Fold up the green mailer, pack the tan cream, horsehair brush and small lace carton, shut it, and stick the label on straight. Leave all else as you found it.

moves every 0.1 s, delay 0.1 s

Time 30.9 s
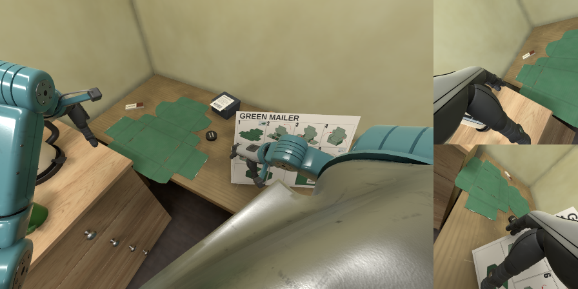C553 R522631326500600500440500580096t515488623i521606624m504606625e602588273 L411587329500600500560500420096t515512623i521394624m504394625e414578249 E463553

hold
Lm500502500
Li498500500m500519499
Li496500500m500544485
Li495500500m501556462
Li496500500m502543456
Lm502520467
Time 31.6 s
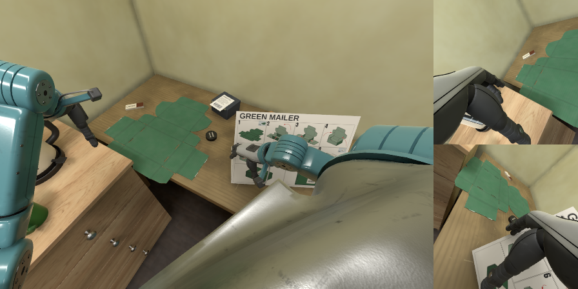C553 R522631326500600500440500580096t515488623i521606624m504606625e602588273 L411587329500600500560500420077t515512623i517395624m505446602e414578249 E463553

hold
Lm500502493
Lm500500495
Rm500498500
Ri498500500m500481499
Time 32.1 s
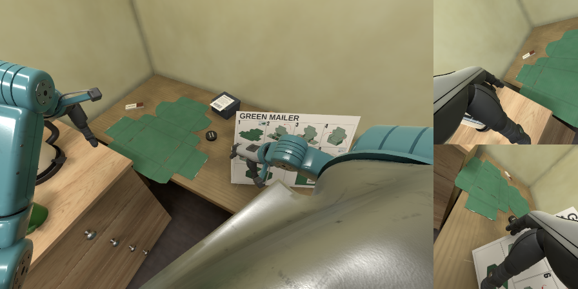C553 R522631326500600500440500580096t515488623i521606624m504606625e602588273 L411587329500600500560500420072t515512623i516395624m506457575e414578249 E463553

Ri496500500m500456485
Ri495500500m501444462
Ri496500500m502457456
Rm502480467
hold
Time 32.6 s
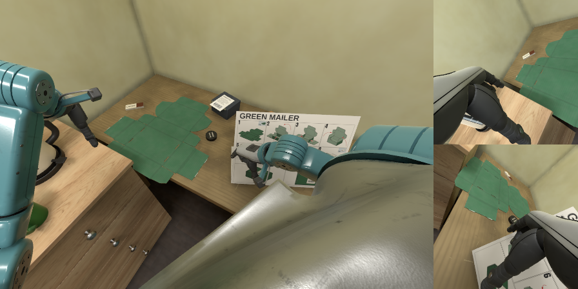C553 R522631326500600500440500580073t515488623i516605624m505546587e602588273 L411587329500600500560500420072t515512623i516395624m506456574e414578249 E463553

Rm501498493
Ri499497501m500500495 Li500503501
R487497498499501500500t500506501i500489501 L495501493t500494501i500511501e491501493
R468493495499502501500t500511501i500484501 L488504482500501498500t500489501i500516501e478501482
R454489492498503501500t500512501i500487500 L481506475500501497500t500488501i500514500e470501474
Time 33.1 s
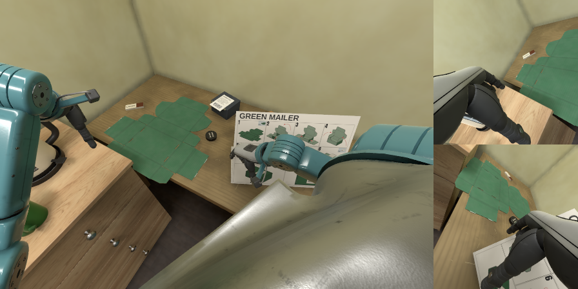C553 R518631325500600499441500581065t515491624i515598625m506544575e600590274 L410587327500600500560500420065t515509624i516402625m506456574e412578248 E463553

R450488491498504501500t500513500i500489500 L480506473500501497500t500487500i500512500e474503472
R450488491498504501500t500513500i500488500 L481505473500501497500t500487500i500513500
R451489492498503501500t500513500i500487500 L482505473500502497500t500487500i500513500
R450489492497503501500t500513500i500488500 L481506472t500487500i500512500
R450489491497504501500t500511500i500490500 L480506472500501498500t500489500i500507500
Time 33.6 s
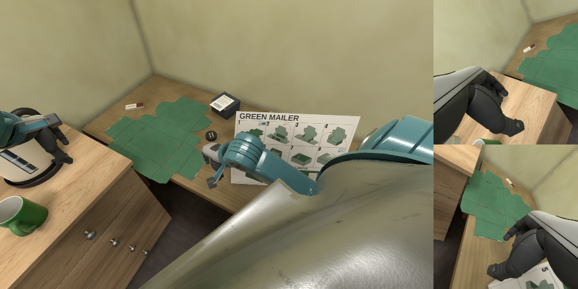C553 R493625321498600496446502584035t515510624i515578625m506544574e573607281 L400590313505600501557497418035t515490624i516423625m506456574e401581234 E463553

R450488491498504502500t500510500i500495500 L481506473500501497500t500490500
R451488491498503502500t500509500i500496500e450501519 L481506473499502497500t500495500
R451489492498503502500t500505499i500492499m500500499e456493533 L481505473499502497500t500496499i500508499m500500499
R451489493498504501500t500499500i500498500m500499500e457488533 L481505474t500499500i499502500m500501500
R451489492497504501500t500501500i500499500e453488518 L482506474500501498500t500499500i500501500m500501500
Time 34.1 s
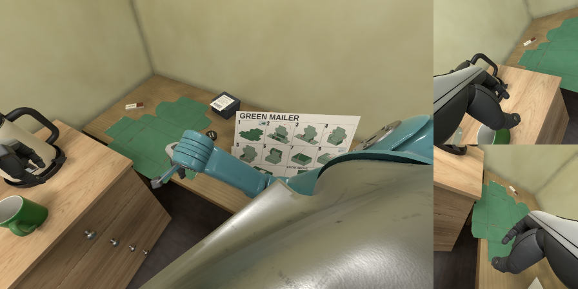C553 R466619316495600492452504588017t515523624i516567625m506544574e544610290 L391593299510600500555495417020t515478624i516431625m506456574e395584220 E463553

R451489491497503502500t501511498i501491498m500500499 L481506473500501497500t501488498i501509498m500500499
R451489491498503502500t500502500i500501500m500501500 L481506472500501497500t500499500i500500501m500499500
R451488491498503502500t500504499i500497499e455484502 L481505473500502497500t500495499i500505499
R451489491498504502500t499496501i499506501m500500501e458477514 L481506473t499504501i499495501m500500501
R451489492498504502500i499504501e461471519 L481506473500501498500
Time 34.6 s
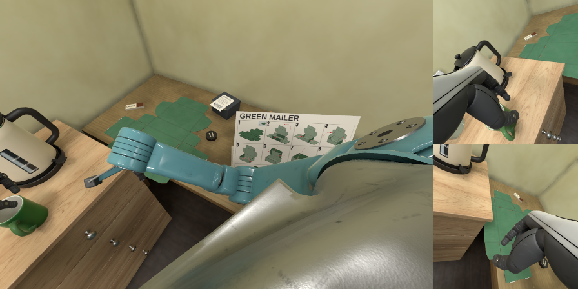C553 R440613311492599488458508590012t516527623i516565624m506544574e519603294 L381596284514599500553492415013t516473623i516435625m506456574e392585204 E463553

R464491494e472476514 L486504480500501498500
R483495497499501501500e487488506
hold
L501500501
L500500500
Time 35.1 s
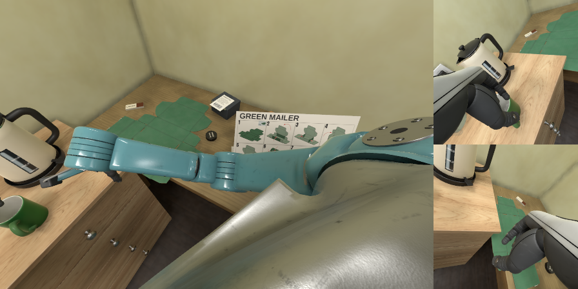C553 R428610309491599487461509592016t515525624i515569626m506544574e507594300 L376597278516599500551492415017t515476624i515431625m506457574e391585195 E463553

Le504505505
Le511513513
Le518519519
Le520519522
Le521517523
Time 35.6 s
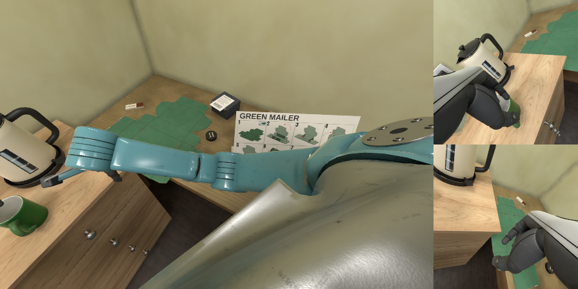C553 R428610309491599487461509592016t515525624i515569626m506544574e507594300 L376597278516599500551492415017t515476624i515431625m506457574e395589200 E463553

Le519514522
hold
hold
hold
hold
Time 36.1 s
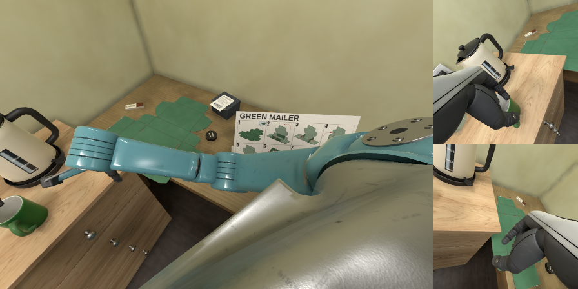C553 R428610309491599487461509592016t515525624i515569626m506544574e507594300 L377597278516599500551491415017t515476624i515431625m506457574e402595208 E463553

B501501497
B503503490
B506506481
B510508471
B513511462
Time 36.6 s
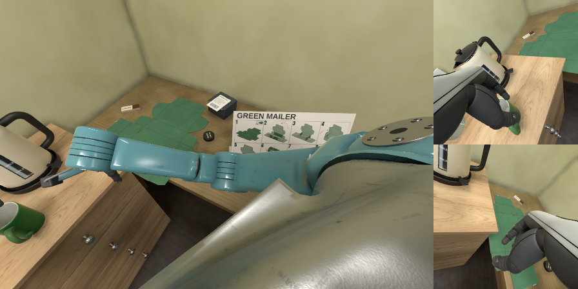C553 R428610309491599487461508592016t515525624i515569626m506544574e507594300 L376597278516599500552491415017t515476624i515431625m506457574e403595207 E463553

B516513453
B519515445
B521517439
B523519433
B524520428
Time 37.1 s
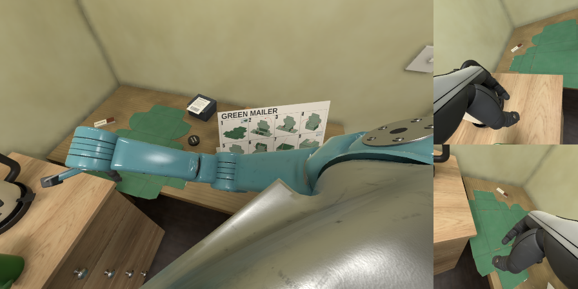C553 R428610309490599487461509592016t515525624i515569626m506544574e507594300 L376597278516599500552491415017t515476624i515431625m506457574e404595205 E463553

B526521424
B527522421
B528522419
B528522419
B528521420
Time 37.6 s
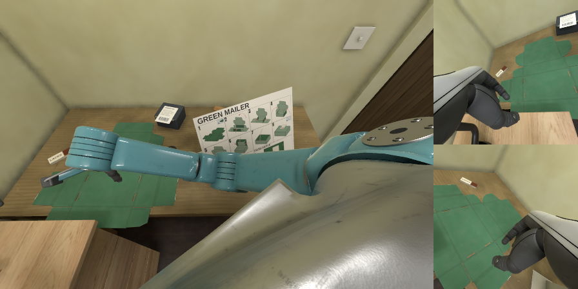C553 R428610309491599487461509592016t515525624i515569626m506544574e507594300 L377597278516599500552491415017t515476624i515431625m506457574e405595204 E463553

B527521423
B525520426
B524519430
B522518435
B519516442
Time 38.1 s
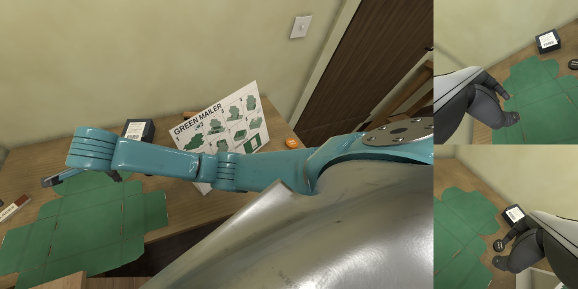C553 R428610309491599487461509592016t515525624i515569626m506544574e507594300 L376597278516599500552491415017t515476624i515431625m506457574e404595205 E463553

B517514450
B514512458
B511510466
B508507476
B505504485
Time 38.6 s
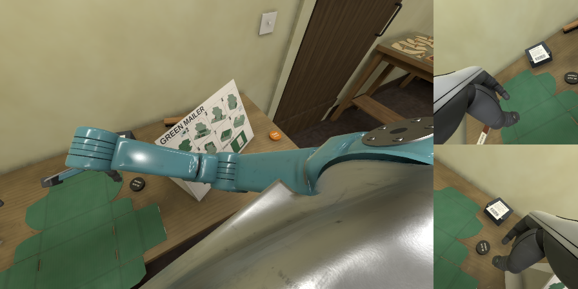C553 R428610309491599487461509592016t515525624i515569626m506544574e508594300 L377597278516599500552491415017t515476624i515431625m506457574e403595207 E463553

hold
hold
hold
hold
hold
